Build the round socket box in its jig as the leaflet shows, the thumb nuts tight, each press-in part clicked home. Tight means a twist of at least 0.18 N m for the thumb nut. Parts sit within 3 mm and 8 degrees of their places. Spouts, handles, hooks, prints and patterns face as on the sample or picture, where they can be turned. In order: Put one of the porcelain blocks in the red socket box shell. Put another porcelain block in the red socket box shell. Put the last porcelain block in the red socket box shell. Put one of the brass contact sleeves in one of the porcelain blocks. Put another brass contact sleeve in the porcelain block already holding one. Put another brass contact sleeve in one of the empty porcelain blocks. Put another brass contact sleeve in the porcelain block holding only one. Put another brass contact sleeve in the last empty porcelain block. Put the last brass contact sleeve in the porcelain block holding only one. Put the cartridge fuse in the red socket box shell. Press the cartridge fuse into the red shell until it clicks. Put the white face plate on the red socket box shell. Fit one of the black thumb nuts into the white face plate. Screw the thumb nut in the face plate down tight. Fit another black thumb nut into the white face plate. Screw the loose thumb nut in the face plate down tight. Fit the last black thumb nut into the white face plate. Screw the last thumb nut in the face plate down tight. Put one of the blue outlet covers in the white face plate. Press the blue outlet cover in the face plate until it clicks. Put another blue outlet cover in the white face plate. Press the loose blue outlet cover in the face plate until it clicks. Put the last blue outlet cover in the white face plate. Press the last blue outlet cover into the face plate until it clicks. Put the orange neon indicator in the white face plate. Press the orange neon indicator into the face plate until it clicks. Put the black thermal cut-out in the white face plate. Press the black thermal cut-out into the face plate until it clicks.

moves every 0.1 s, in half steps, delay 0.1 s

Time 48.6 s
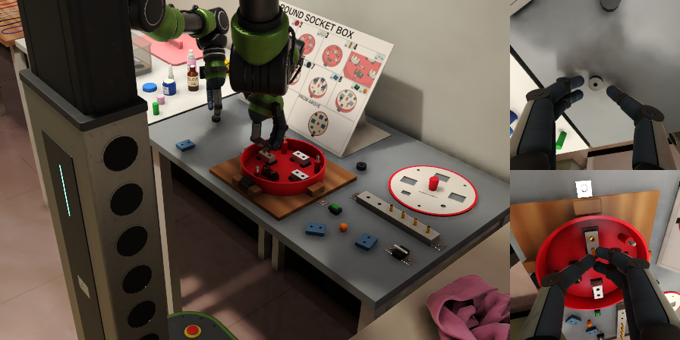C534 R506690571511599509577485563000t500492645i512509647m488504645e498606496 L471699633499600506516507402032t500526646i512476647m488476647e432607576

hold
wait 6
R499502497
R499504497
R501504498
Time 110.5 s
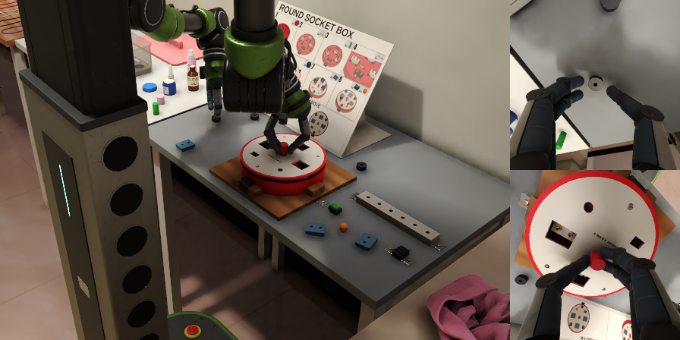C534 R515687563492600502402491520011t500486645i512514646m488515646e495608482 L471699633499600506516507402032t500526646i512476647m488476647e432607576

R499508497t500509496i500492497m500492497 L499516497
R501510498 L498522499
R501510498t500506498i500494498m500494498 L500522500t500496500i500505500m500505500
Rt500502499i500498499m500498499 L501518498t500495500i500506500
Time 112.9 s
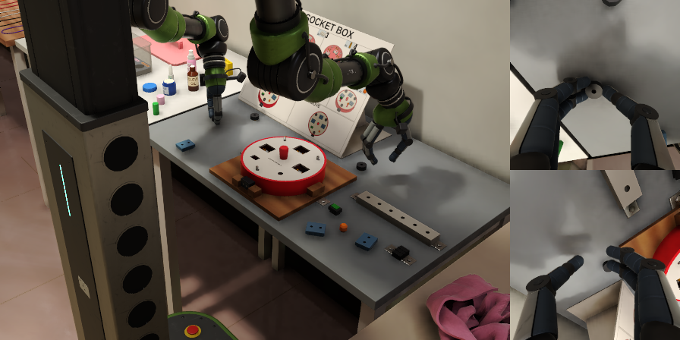C534 R573691559492600499402492484033t500475646i512524646m488524646e508605494 L471704633499600507516507402016t500518645i512485647m488484646e433606578

hold
hold
L501492498
L502486494502498501500
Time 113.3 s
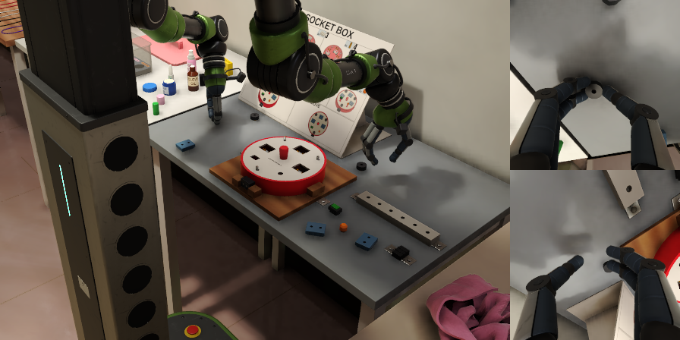C534 R573691559493600499402493484033t500475646i512524646m488524646e508605494 L471704633499600507516507402016t500518645i512485647m488484646e433606578

L509474473500490500500
L515464446500480500500
L526458420500474500500
L531458403500474500500
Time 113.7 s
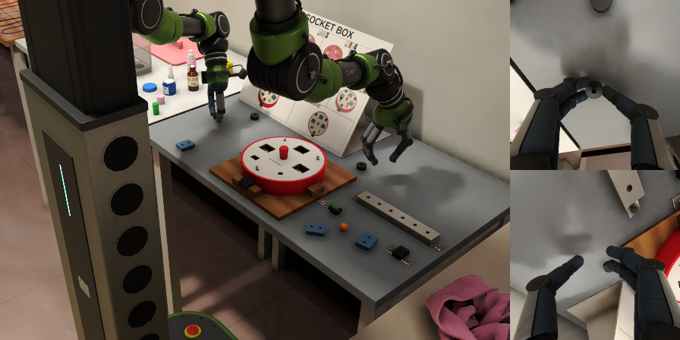C534 R573691559493600499402493484033t500475646i512524646m488524646e508605494 L473699627498600507524507403016t500518645i512485647m488484646e431607573

L535460393500474500500
L535464392500472500500
L536466390501472498500
L538468390501472498500
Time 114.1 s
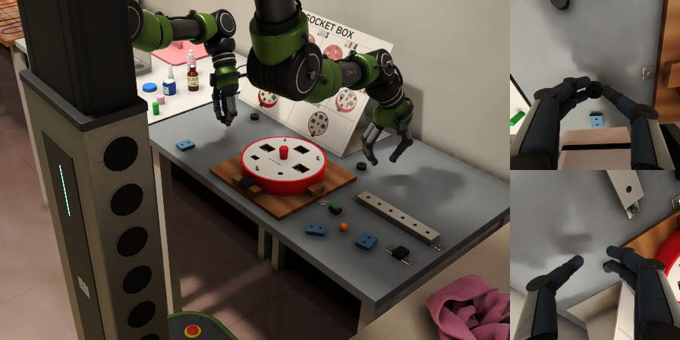C534 R573691559493600499402493484033t500475646i512524646m488524646e508605494 L479692608496600507540508409016t500518645i512485647m488484646e422608559

L538470390499472497500
L536470390499472497500
L536472390499472497500
L536474390498472499500
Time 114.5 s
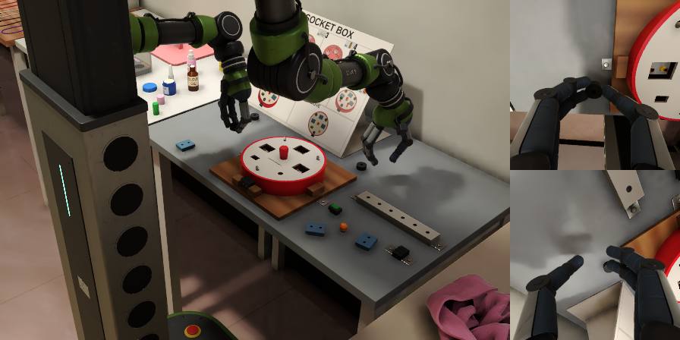C534 R573691559493600499402493484033t500475646i512524646m488524646e508605494 L486686588496600507556508417016t500518645i512485647m488484646e411606553

L538476388498472499500
L538476388499474497500
L538478388501474498500
L538482390501472498500
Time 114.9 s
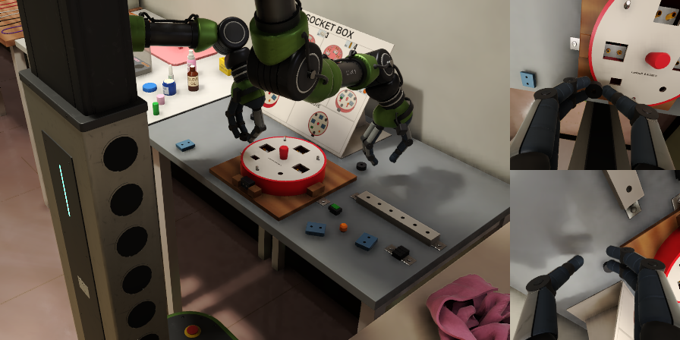C534 R573691559493600499402493484033t500475646i512524646m488524646e508605494 L492682568494600506569508428016t500518645i512485647m488484646e402605557

L534492402499472497500
L528500419499474497500
L519504449498482499500
L508506475
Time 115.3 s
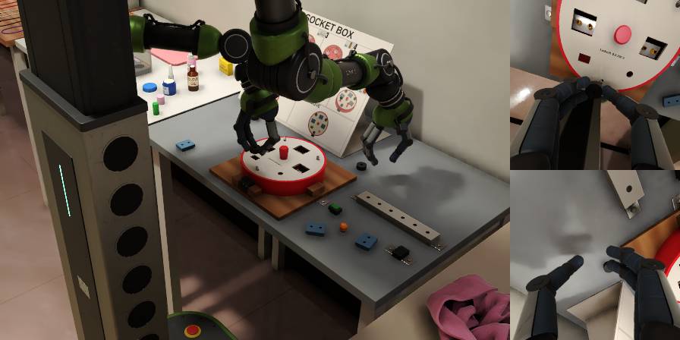C534 R573691559493600499402493484033t500475646i512524646m488524646e508605494 L498681552494600505580508440016t500518645i512485647m488484646e403605565

hold
hold
L498500499
hold
hold
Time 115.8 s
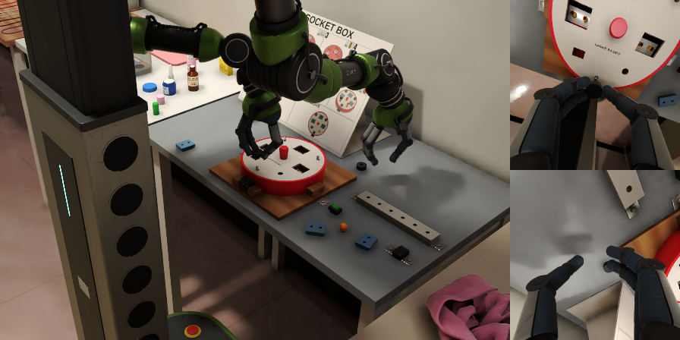C534 R573691559493600499402493484033t500475646i512524646m488524646e508605494 L499681550494600504581507442016t500518645i512485647m488484646e404605566

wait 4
L500510500501500498500
L502520501
L500528500
L500526500
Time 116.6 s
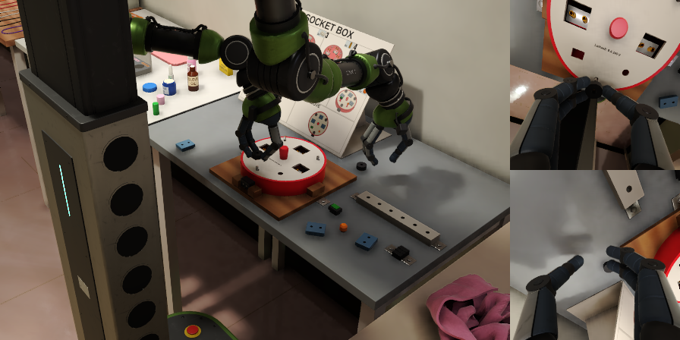C534 R573691559493600499402493484033t500475646i512524646m488524646e508605494 L499683550494600505581507442016t500518645i512485647m488484646e404605566

L498522499
L501514498
L499516497
L499518497
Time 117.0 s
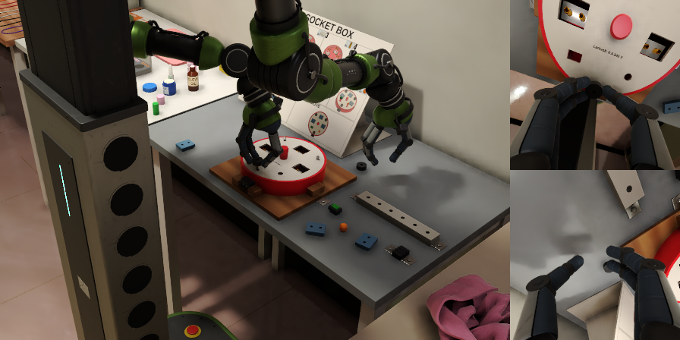C534 R573691559493600499402493484033t500475646i512524646m488524646e508605494 L499687550495600505581507442016t500518645i512485647m488484646e405606566

L498514499
hold
Lt500492498i500506499m500507498
hold
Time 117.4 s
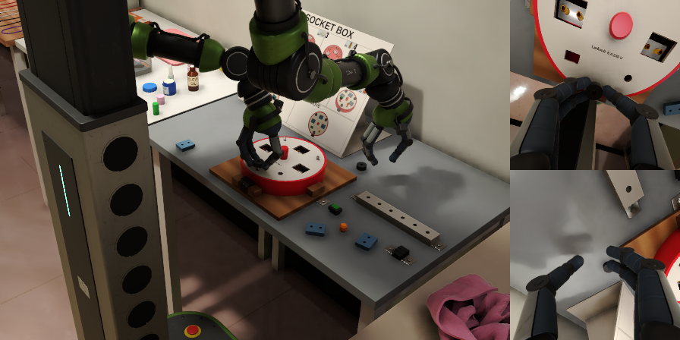C534 R573691559493600499402493484033t500475646i512524646m488524646e508605494 L499689550495600504581507442016t500518645i512486646m488484646e406606566

hold
hold
hold
hold
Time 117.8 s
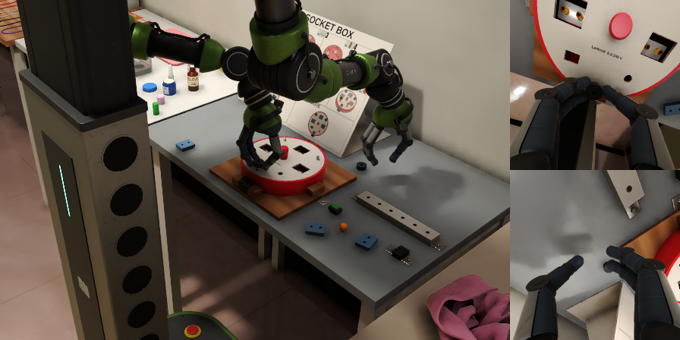C534 R573691559493600499402493484033t500475646i512524646m488524646e508605494 L499689550495600504581507442016t500518645i512486647m488484645e406606566

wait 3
L496506499
L496504501
L496502499
L498502499
L497500497
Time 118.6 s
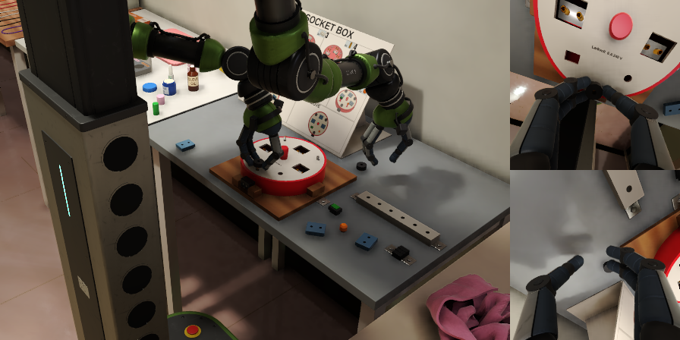C534 R573691559493600499402493484033t500475646i512524646m488524646e508605494 L499689550495600504581507442016t500518645i512485647m488484646e406606566

L495500496
L494500498
L496498501
hold
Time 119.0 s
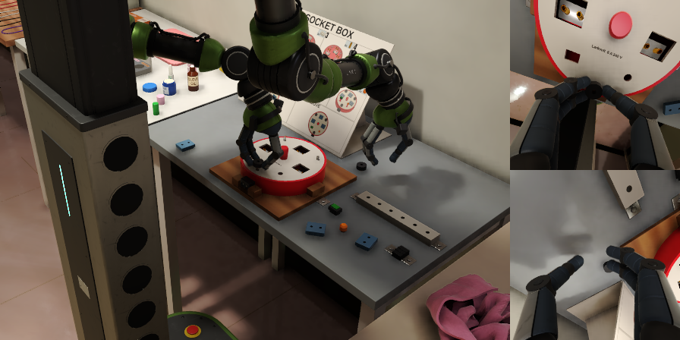C534 R573691559493600499402493484033t500475646i512524646m488524646e508605494 L499688550495600505581507442016t500518645i512485647m488484646e406606566

L497498501
L501496503
hold
L502500501
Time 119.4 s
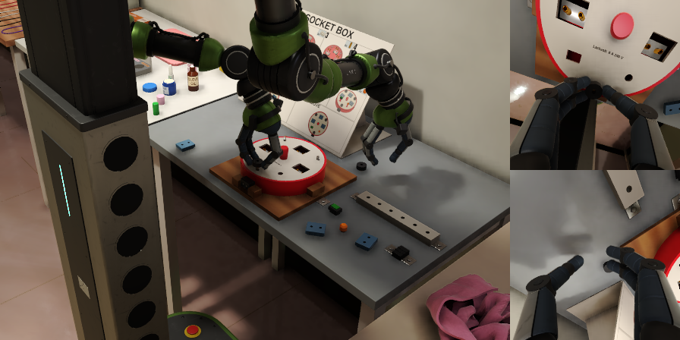C534 R573691559493600499402493484033t500475646i512524646m488524646e508605494 L499688550495600504581507442016t500518645i512485647m488484646e406606566

hold
L498504499
L498504499
L498506499
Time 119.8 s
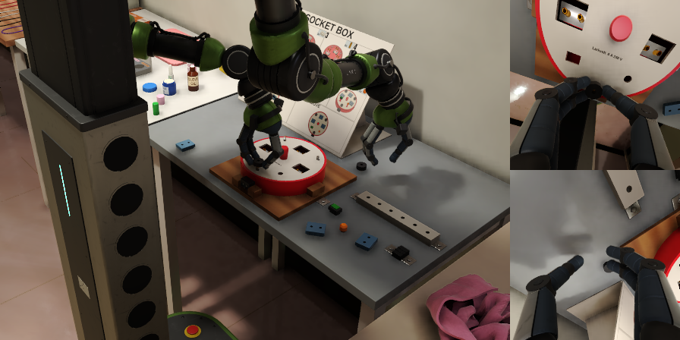C534 R573691559493600499402493484033t500475646i512524646m488524646e508605494 L500688551495600504581507442016t500518645i512485647m488484646e406606565

L496506499
L496504499
L499502497
L501500496
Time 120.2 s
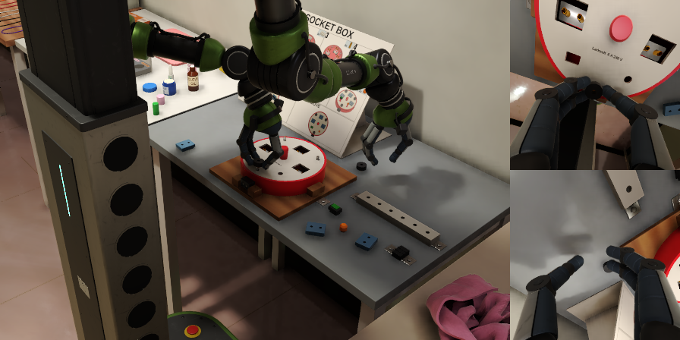C534 R573691559493600499402493484033t500475646i512524646m488524646e508605494 L500689551495600504581507442016t500518645i512485647m488484646e406606565

L499500496
L499498496
L499498496
L500500494
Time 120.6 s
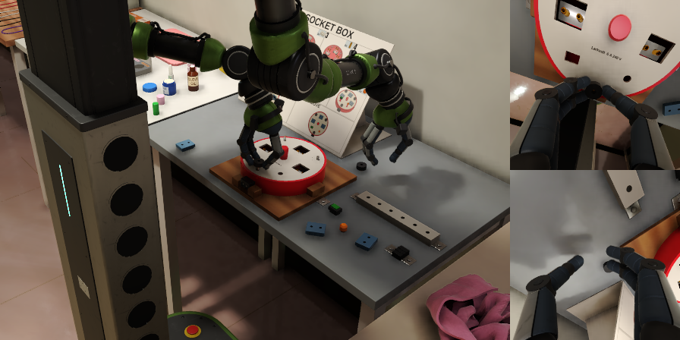C534 R573691559493600499402493484033t500475646i512524646m488524646e508605494 L500688550495600505581507442016t500518645i512485647m488484646e406606566

L500498494
L497496495
L497498497
L496502499
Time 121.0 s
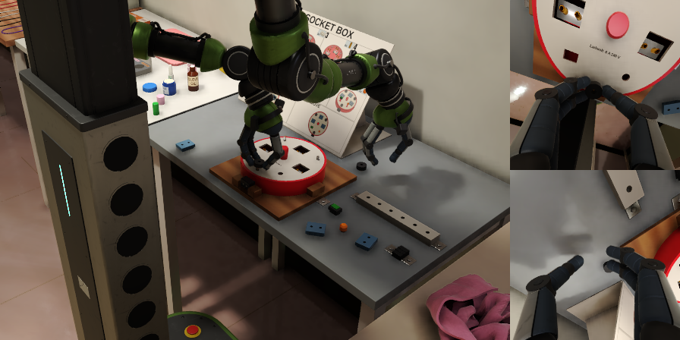C534 R573691559493600499402493484033t500475646i512524646m488524646e508605494 L500688549495600505581507442016t500518645i512485647m488484646e406606566

L498504499
L498504499
L498506499
hold
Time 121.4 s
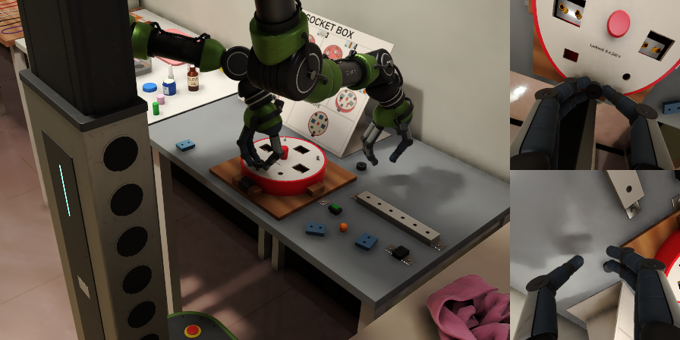C534 R573691559493600499402493484033t500475646i512524646m488524646e508605494 L500688549495600505581507442016t500518645i512485647m488484646e406606566

L499502502
L497500501
L496498501t500492497m500506499
L494500500
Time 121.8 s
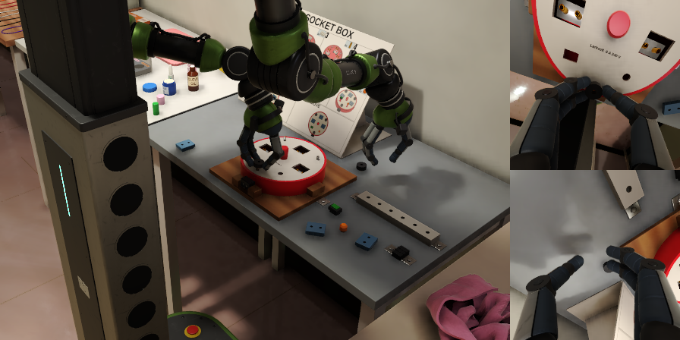C534 R573691559493600499402493484033t500475646i512524646m488524646e508605494 L500688549495600504581507442016t500518645i512485647m488484646e406606566

L494498500
L496498501
L496500501
L498502499
